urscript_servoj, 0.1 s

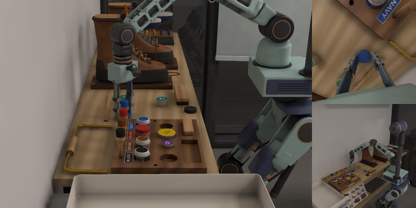R joints -9 54 19 73 -19 56 70, 604 210 24, 0 0 -100, 62 78 0, 45. Torso joints 331. Base. Camera 536 1825 687, -3 -93 -37, -100 3 1
servoj([-0.1549, 0.9396, 0.3378, 1.2743, -0.3273, 0.9816, 1.2173])
rq_move(171)
set_torso([0.331])
set_base([0.000, 0.000, 0.0000])

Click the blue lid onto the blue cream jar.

servoj([-0.1538, 0.9273, 0.3395, 1.2751, -0.3237, 0.9922, 1.2154])
rq_move(191)
